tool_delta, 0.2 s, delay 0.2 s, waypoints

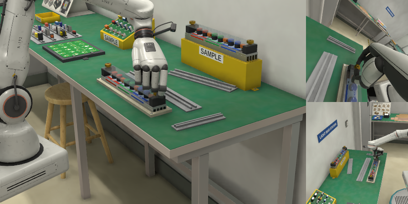R -5 630 1512, -2 100 -6, 24 -5 -97, 6, tips 23 46 154, 26 85 156, 9 62 94, -14 58 84, -30 58 76. Base. Camera 688, -1 39 92, 100 3 0

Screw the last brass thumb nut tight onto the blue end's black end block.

R500499500502497541494t502509497i501492496m500502496r499503496l500501498 B500499500
